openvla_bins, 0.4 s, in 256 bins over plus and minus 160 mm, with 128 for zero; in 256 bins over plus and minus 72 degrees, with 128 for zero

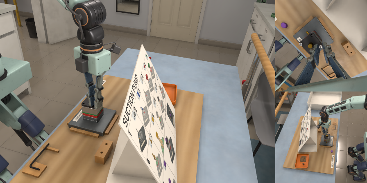R -139 31 750, -5 83 55, 78 37 -50, 14. Base. Camera 569, 6 -84 -54

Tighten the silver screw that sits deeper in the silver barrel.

128 128 128 133 52 78 25 128 128 128
